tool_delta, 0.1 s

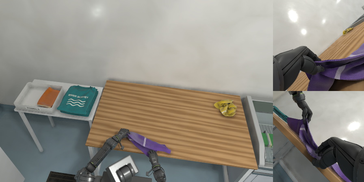R 156 1643 884, -18 67 72, -16 -74 65, 19, tips 13 22 104, 18 54 105, 4 53 105, -11 53 102, -23 57 92. L -15 1551 1015, 41 78 46, -43 62 -66, 3, tips 13 -28 105, 18 -43 106, 5 -43 107, -11 -39 102, -24 -40 92. Base. Camera 1651, 2 72 69, 100 -3 0

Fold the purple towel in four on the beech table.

R500498498500500500494t500503500i500496500m500495500r500495500l500495500 L500500500500500500497t505464482i497520490m499513493r500501500l500500500 B500500500
